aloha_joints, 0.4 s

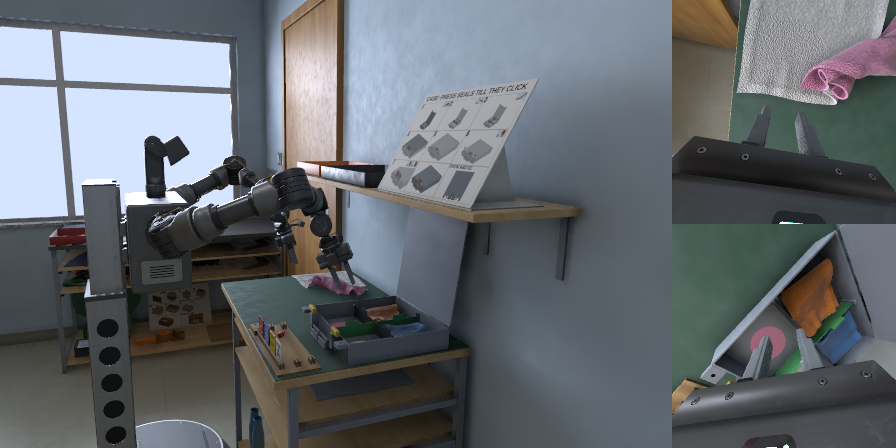R joints 118 32 -120 103 -74 -3 -81, 600 -306 917, 34 -19 -92, 79 -48 39, 35. L joints 117 24 -125 104 -55 2 -16, 590 188 878, 29 -6 -96, -9 -100 3, 34. Torso joints 616. Base. Camera -53 -1699 1381, 40 90 -17, 91 -40 1
[2.034, 0.414, -2.174, 1.814, -0.961, 0.039, -0.282, 0.31, 2.057, 0.554, -2.094, 1.799, -1.284, -0.060, -1.412, 0.32, 0.616, 0.000, 0.000, 0.000]

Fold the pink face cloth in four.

[1.992, 0.374, -2.172, 1.766, -0.934, 0.009, -0.286, 0.31, 2.114, 0.459, -2.146, 1.818, -1.275, 0.119, -1.046, 0.32, 0.616, 0.000, 0.000, 0.000]
